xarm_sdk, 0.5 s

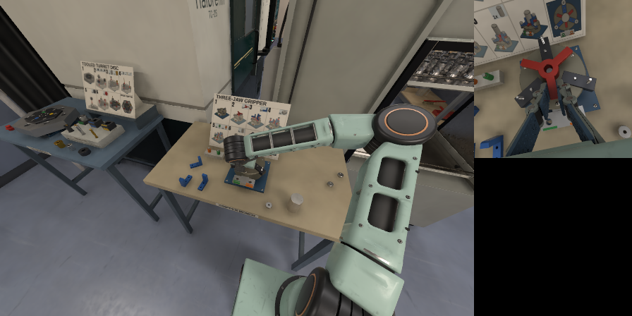R 462 255 123, 57 -1 -82, 0 -100 1, 15. Base. Head 17 47. Camera -4 159 660, 66 20 -73, 30 -95 0
arm.set_servo_cartesian([462.3, 254.8, 122.9, 179.1, -34.9, 0.4])
arm.set_gripper_position(93)
base.move(0.0, 0.0, 0.0)
head.move(17.3, 46.7)

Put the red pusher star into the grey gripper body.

arm.set_servo_cartesian([462.8, 255.0, 113.4, 179.2, -34.8, 0.3])
arm.set_gripper_position(0)
base.move(0.1, 0.0, 0.0)
